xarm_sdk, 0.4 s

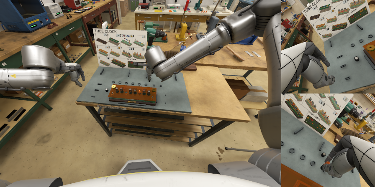R 628 -98 122, 1 1 -100, 98 -20 1, 0, tips 17 41 134, 18 61 135, 7 48 71, -11 45 62. L 569 297 162, 0 0 -100, -100 1 0, 17, tips 15 -28 134, 16 -76 136, 7 -47 80, -11 -44 71. Base. Head -4 50. Camera 133 -5 551, 64 -5 -77, -7 -100 0
right.set_servo_cartesian([627.6, -98.3, 121.6, 179.5, -0.5, 78.6])
right.set_gripper_position(0)
right.move_thumb(17.0, 40.7, 133.7)
right.move_index(17.6, 61.3, 135.2)
right.move_middle(7.1, 47.6, 70.9)
right.move_ring(-10.7, 44.6, 62.0)
left.set_servo_cartesian([568.6, 297.5, 161.6, 179.8, 0.2, -90.4])
left.set_gripper_position(140)
left.move_thumb(14.9, -28.3, 134.0)
left.move_index(16.2, -76.3, 136.2)
left.move_middle(6.8, -46.8, 80.3)
left.move_ring(-10.8, -43.7, 71.0)
base.move(0.0, 0.0, 0.0)
head.move(-4.1, 49.8)

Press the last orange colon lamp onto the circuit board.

right.set_servo_cartesian([589.6, -15.3, 170.9, 178.6, -0.1, 78.8])
right.set_gripper_position(4)
right.move_thumb(21.9, 78.5, 113.7)
right.move_index(25.5, 23.0, 112.6)
right.move_middle(7.1, 48.7, 68.0)
right.move_ring(-10.7, 47.0, 60.3)
left.set_servo_cartesian([568.7, 298.2, 161.7, 179.8, 0.2, -90.5])
left.set_gripper_position(142)
left.move_thumb(14.8, -28.3, 134.1)
left.move_index(16.4, -76.3, 135.9)
left.move_middle(6.8, -46.8, 79.6)
left.move_ring(-10.8, -43.7, 70.4)
